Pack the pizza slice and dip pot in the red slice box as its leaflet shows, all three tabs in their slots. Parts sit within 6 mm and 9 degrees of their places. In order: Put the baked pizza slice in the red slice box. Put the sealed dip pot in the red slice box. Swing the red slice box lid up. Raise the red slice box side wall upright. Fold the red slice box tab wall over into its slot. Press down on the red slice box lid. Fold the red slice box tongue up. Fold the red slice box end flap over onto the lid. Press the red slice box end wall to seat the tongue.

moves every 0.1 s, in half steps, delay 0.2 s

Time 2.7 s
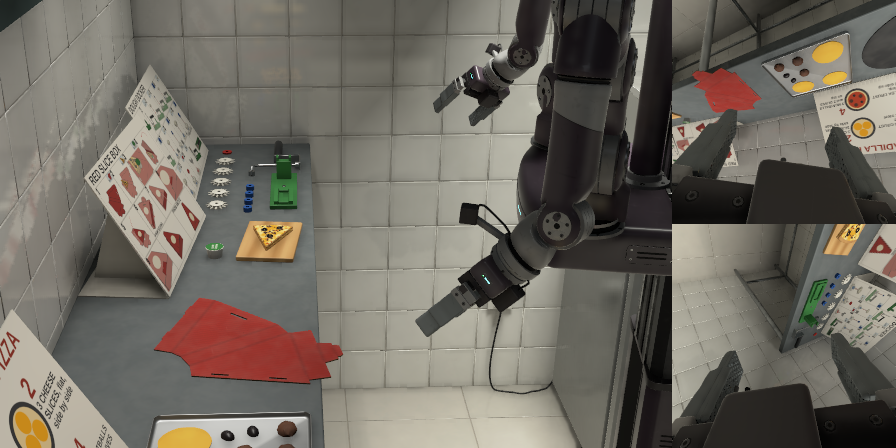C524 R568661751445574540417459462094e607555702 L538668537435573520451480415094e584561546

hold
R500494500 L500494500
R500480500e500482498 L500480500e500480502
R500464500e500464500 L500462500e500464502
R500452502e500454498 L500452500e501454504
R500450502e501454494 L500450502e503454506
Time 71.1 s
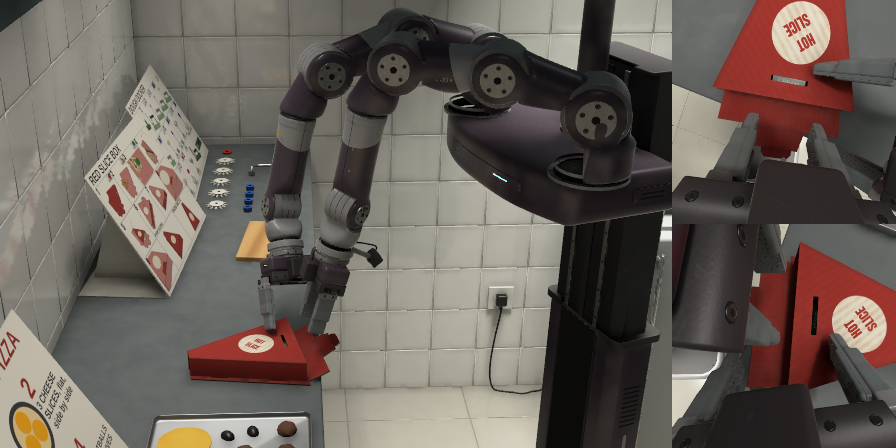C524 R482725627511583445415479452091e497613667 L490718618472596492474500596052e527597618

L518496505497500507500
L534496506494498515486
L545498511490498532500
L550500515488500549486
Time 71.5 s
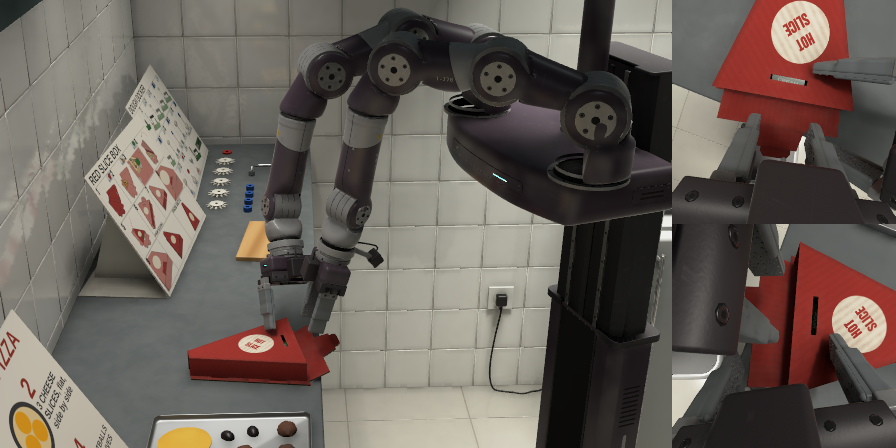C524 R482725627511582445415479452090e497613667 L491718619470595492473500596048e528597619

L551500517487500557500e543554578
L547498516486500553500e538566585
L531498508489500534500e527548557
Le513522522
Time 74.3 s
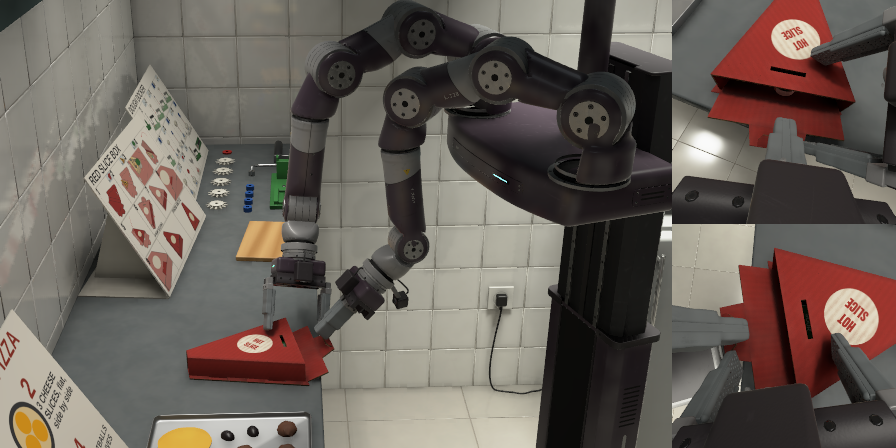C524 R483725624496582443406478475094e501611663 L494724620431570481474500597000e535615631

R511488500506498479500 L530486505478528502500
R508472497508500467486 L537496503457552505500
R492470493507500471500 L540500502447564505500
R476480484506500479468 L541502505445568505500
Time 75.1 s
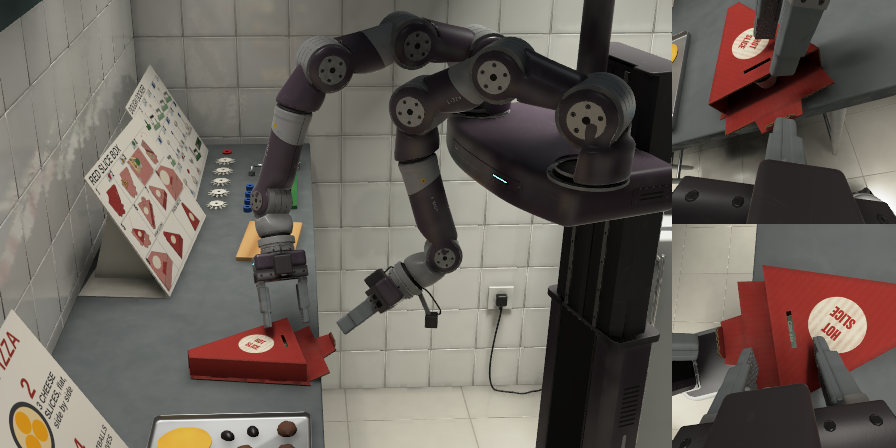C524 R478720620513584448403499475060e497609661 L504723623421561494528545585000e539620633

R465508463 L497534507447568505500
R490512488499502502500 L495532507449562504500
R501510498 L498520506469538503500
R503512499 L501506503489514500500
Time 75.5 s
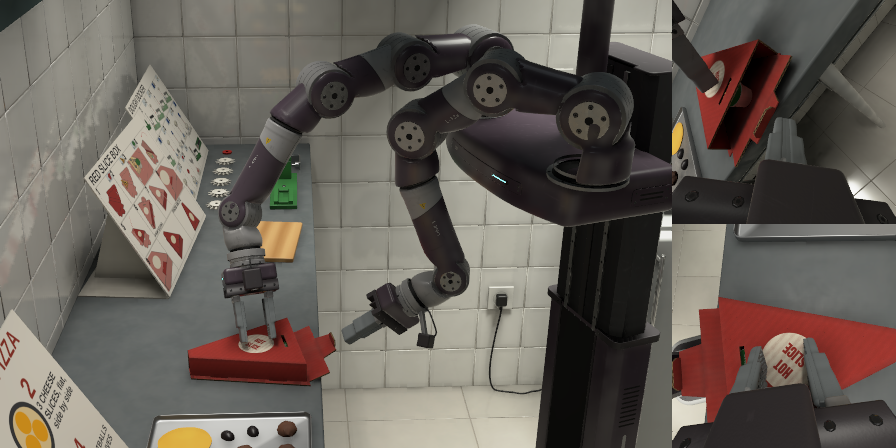C524 R467721609515584448404500473041e498620657 L506728624419559507555570545000e537628626

hold
hold
L499500497502500501500
hold
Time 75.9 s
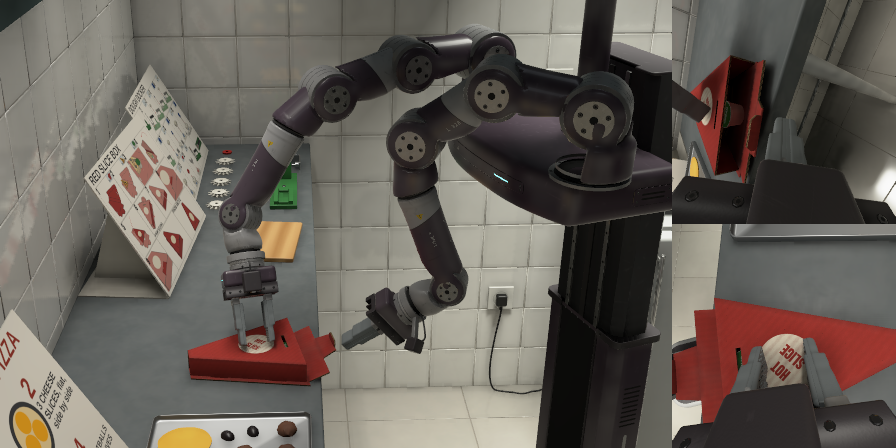C524 R466722609513584448403499474040e498621657 L505731625421559514561578516000e536630622

hold
hold
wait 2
L497500501
hold
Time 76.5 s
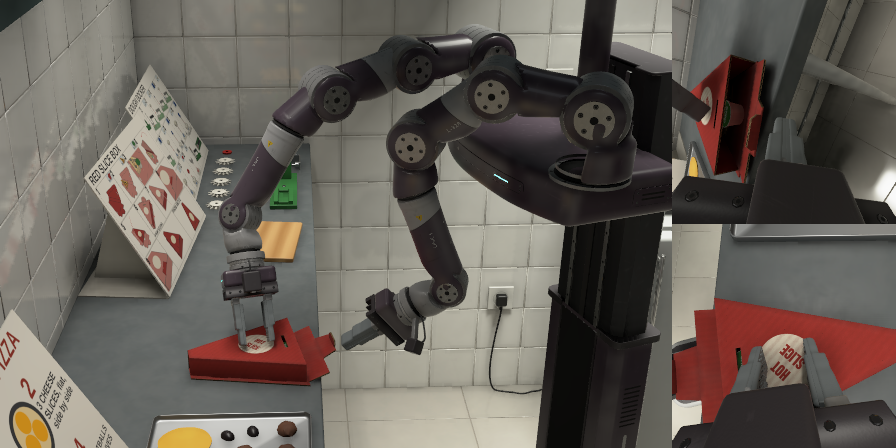C524 R466722609513584448403499474040e498621657 L505731625421559514561578517000e536631622

hold
L501498498
hold
L491498495
L477500487
L472490483500502500510
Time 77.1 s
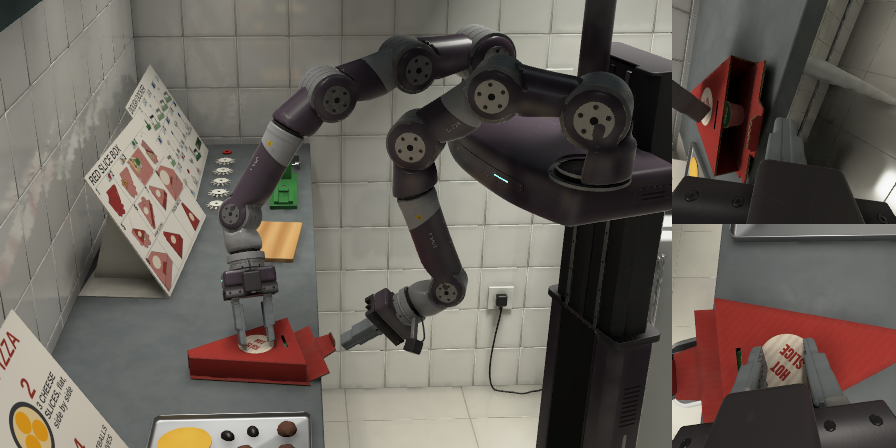C524 R466722609513584448403499474040e498621657 L505731625421559514561578517000e536631622

L475472486501502498506
L473462492501500498516
L469466492
L465474491499500502527
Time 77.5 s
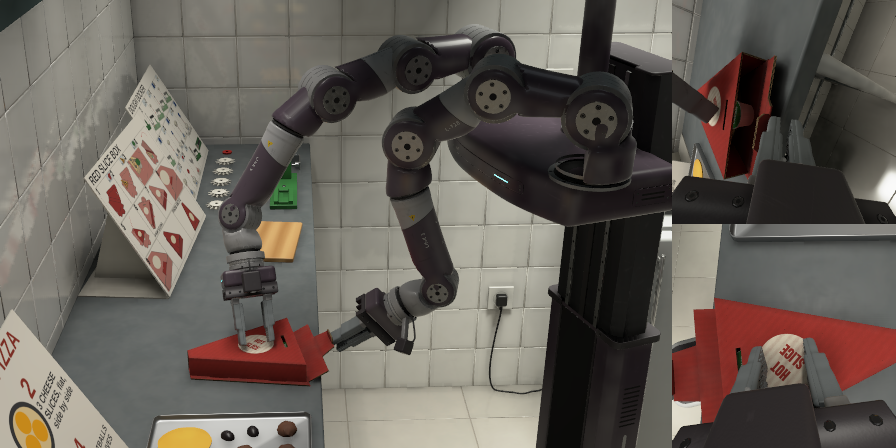C524 R466722608513584448403499474040e498621657 L500729622421559515561577516008e533627617

L460480491
L460482491
L461486489
L465492491
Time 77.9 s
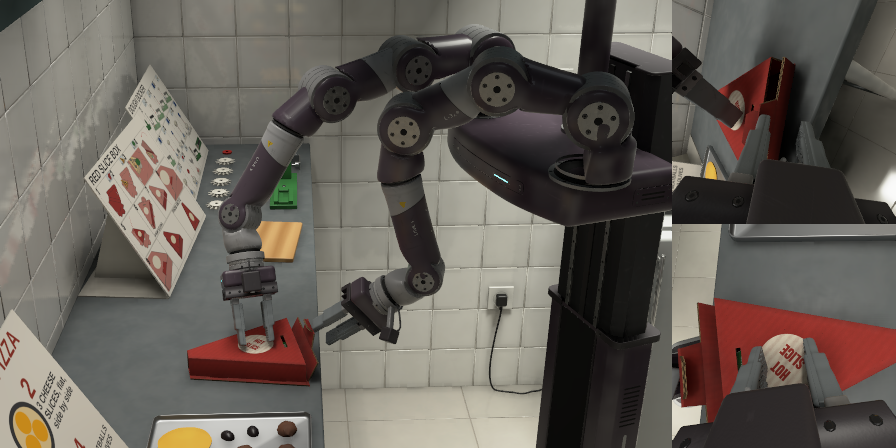C524 R466722608513584448403499474040e498621657 L493723620421560515561577516030e531621614

L472498494
L479504494
L482506495
L486508497
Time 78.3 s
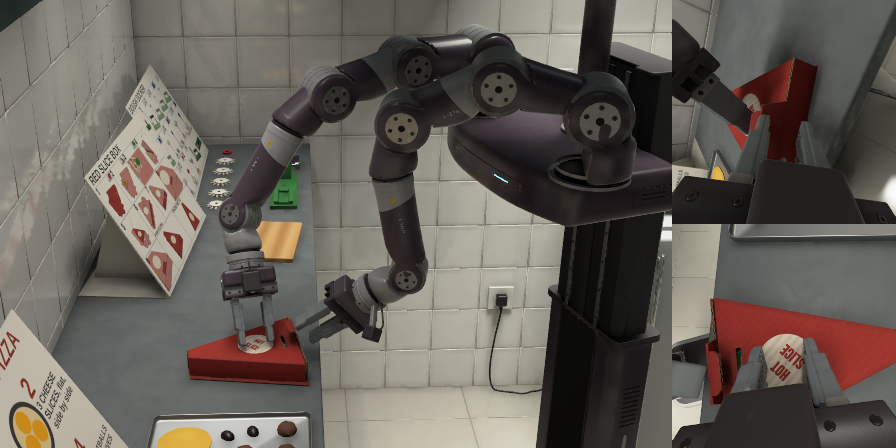C524 R466722608513584448403499474040e498621657 L486722619421559515561577516030e529619611

L491508496
L496506499
L504504501
L510504502
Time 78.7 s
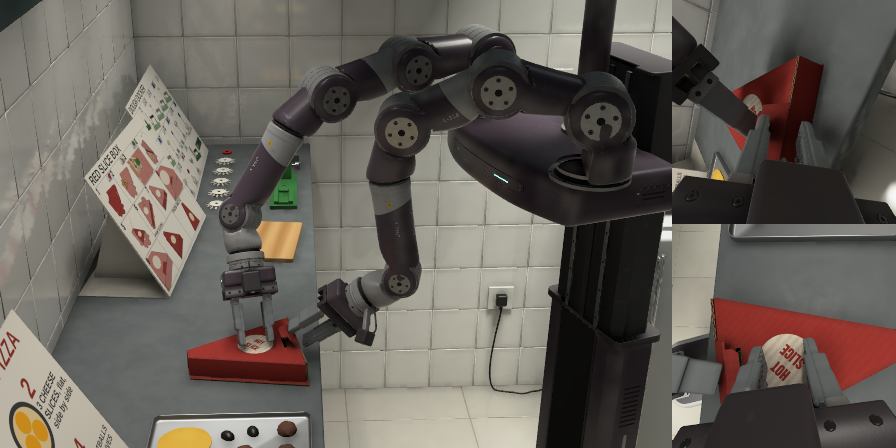C524 R466722608513584448403499474040e498621657 L483723618421559515561578516030e529620609

L514504503
L512506502
hold
hold
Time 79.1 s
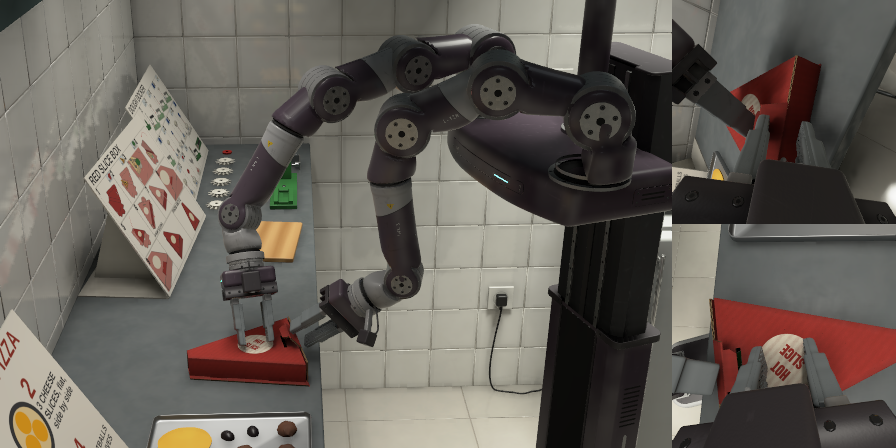C524 R466722608513584448403499474040e498621657 L485723618420559515561578516031e529621610

hold
L508496501
L514488503
L506486502
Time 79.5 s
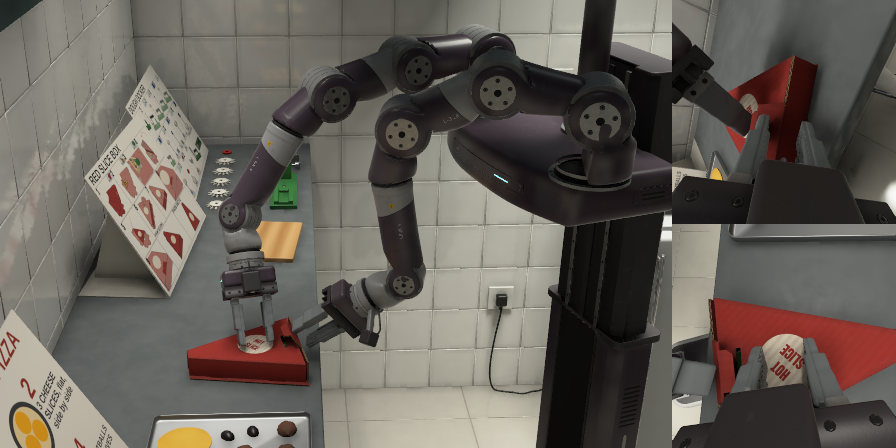C524 R466722608513584448403499474040e498621657 L485723618420559515560578516031e530621610

L494490500
L486498497
L481502493
L483506494
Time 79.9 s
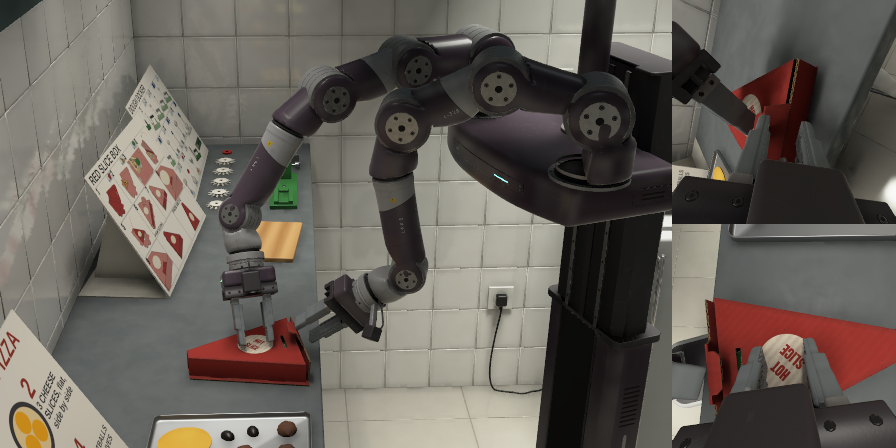C524 R466722608513584448403499474040e498621657 L486721619421559515561578516030e530618611

L487508495
L491510496
L494508498
L502506501
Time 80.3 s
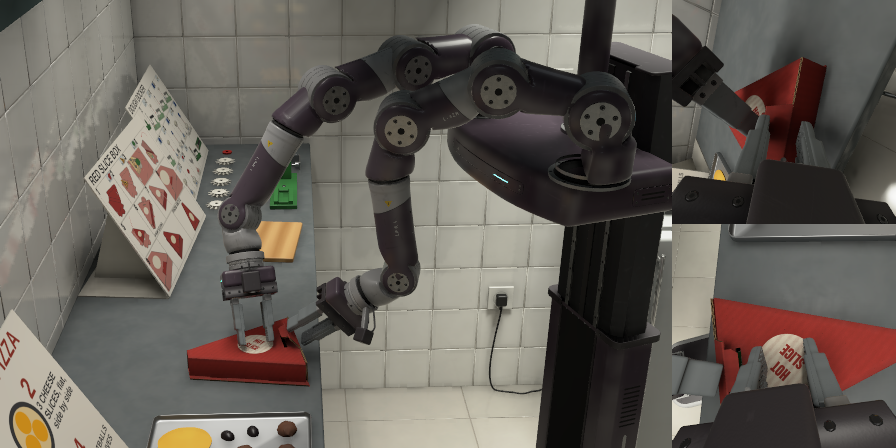C524 R466722608513584448403499474040e498621657 L483722618421559515561578516030e529619609

L510504502
L514504503
L514504503
L510504502
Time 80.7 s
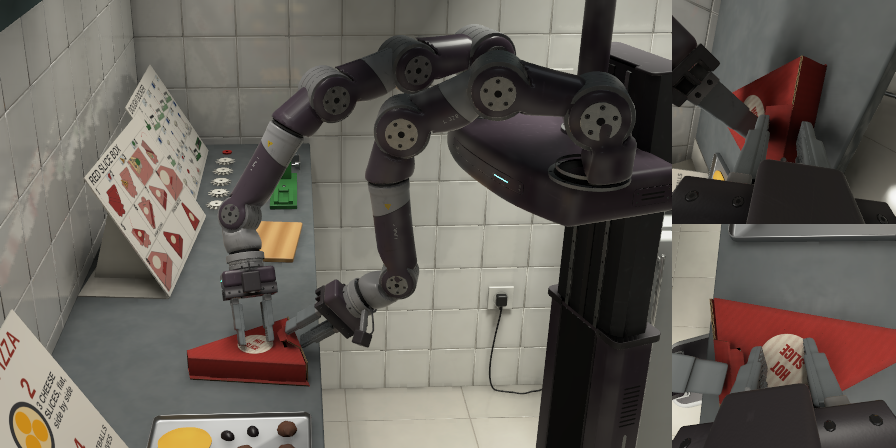C524 R466722608513584448403499474040e498621657 L482723618420559515561578516031e529621610

L506504500
hold
hold
hold
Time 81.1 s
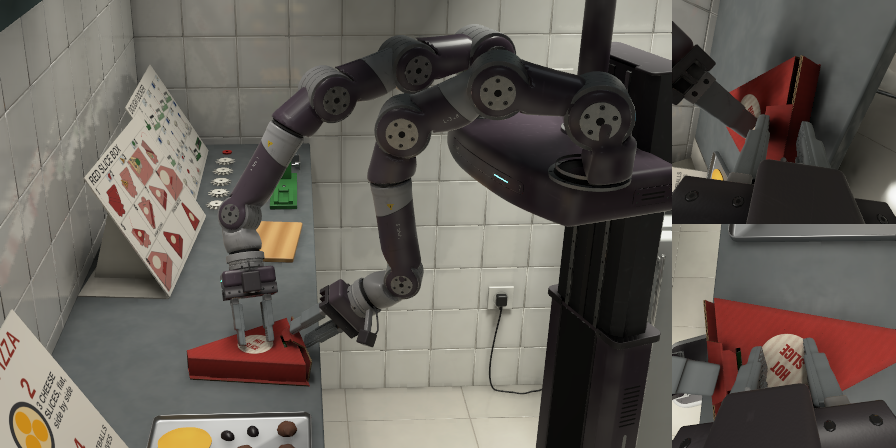C524 R466722608513584448403499474040e498621657 L484723618420559515560578516031e530621610

hold
L498504499
L494504498
L496504499
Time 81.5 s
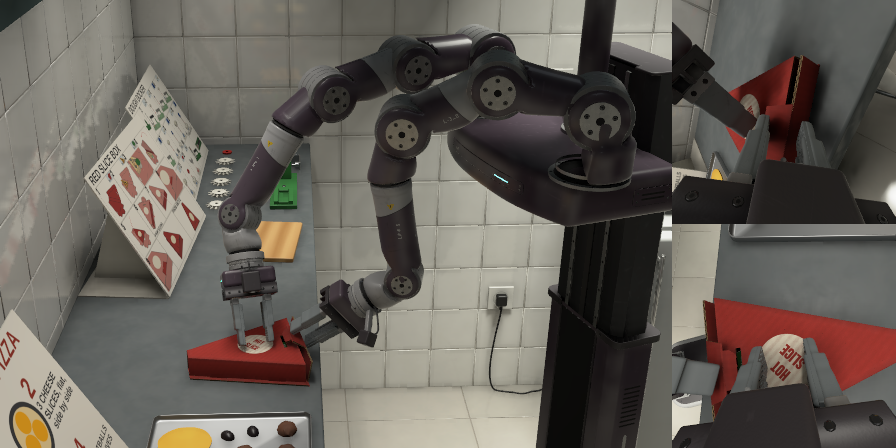C524 R466722608513584448403499474040e498621657 L484724618420559515561578516031e530621610

L501506498
hold
hold
hold
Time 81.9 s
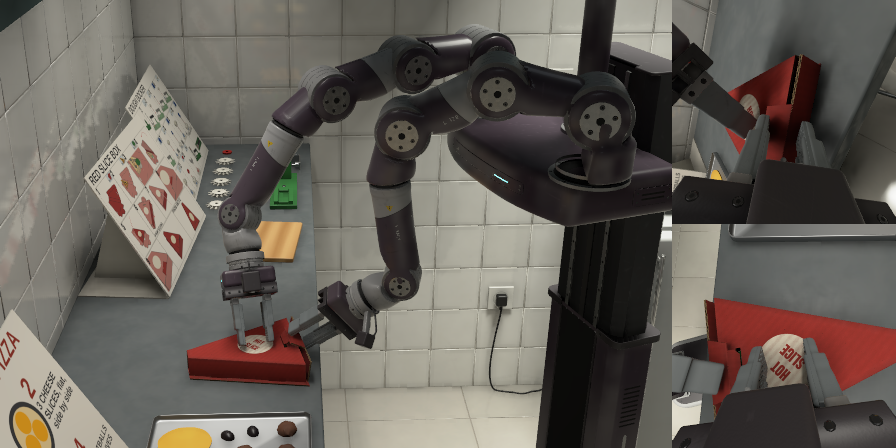C524 R466722608513584448403499474040e498621657 L484724618421559515561578516031e529622610

L501502498
L499504497
L496504499
L494502498
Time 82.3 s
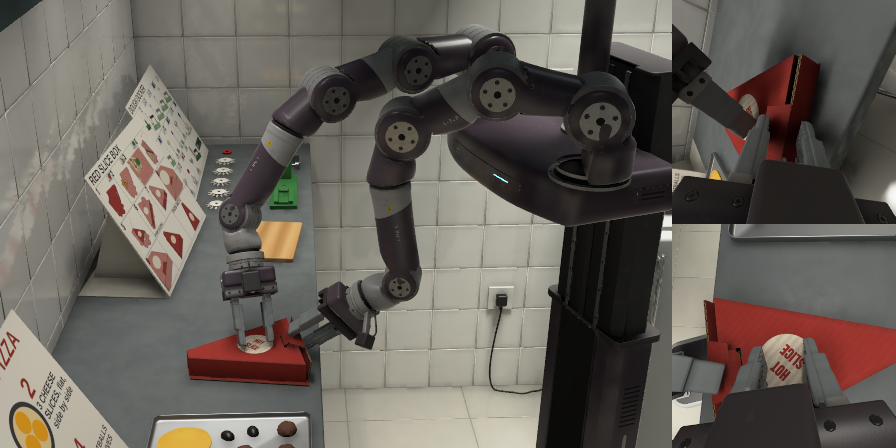C524 R466722608513584448403499474040e498621657 L484724618421559515561578516031e529622610

L494498498
L494498498501500498497
L494498498500500500508
L493496497500500500510
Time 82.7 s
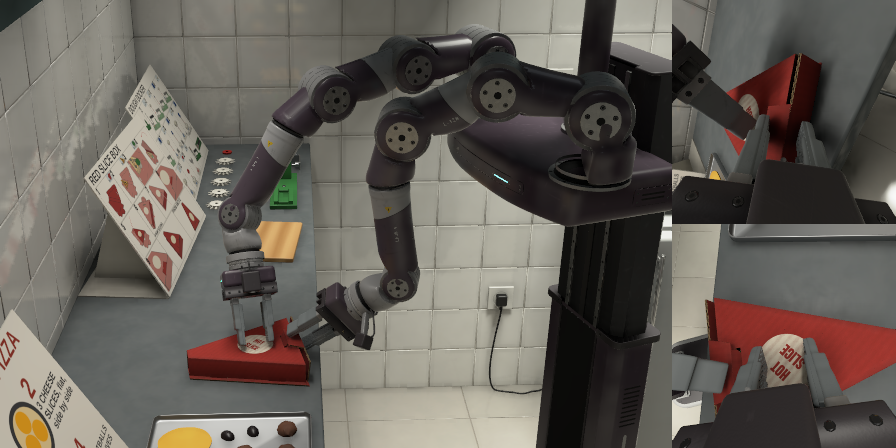C524 R466722608513584448403499474040e498621657 L483725618421559515561578516031e529622609

L491496496
L496498499500500500490
L494498498
L490496498
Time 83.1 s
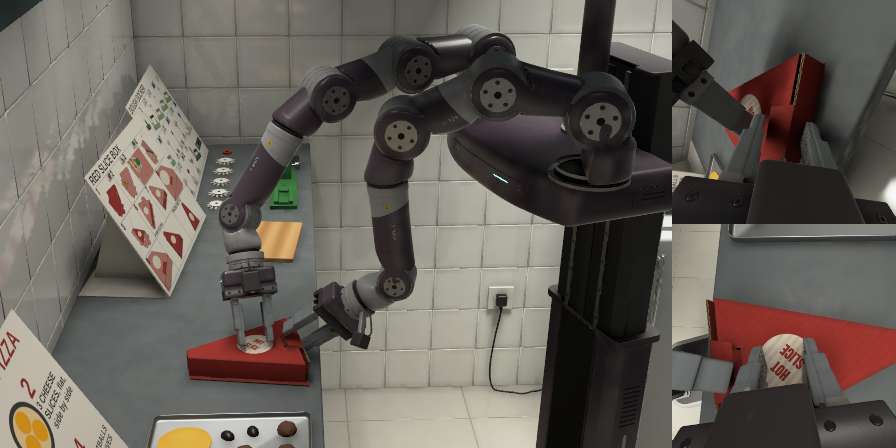C524 R466722608513584448403499474040e498621657 L482724617422560515562577516040e529621609

hold
hold
L492500499
L490504498
L490508498
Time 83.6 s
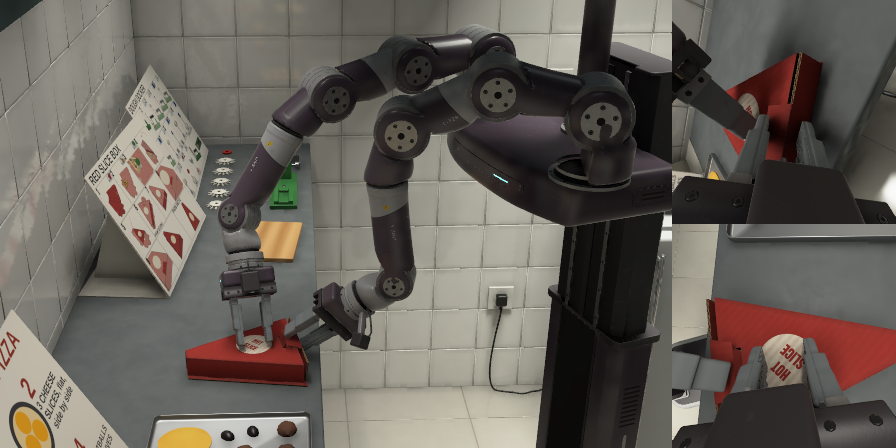C524 R465722608513584447403499475040e498621657 L482725617422561515563576516031e529621609

L492510499
L492510499499500502497
L492510499
hold
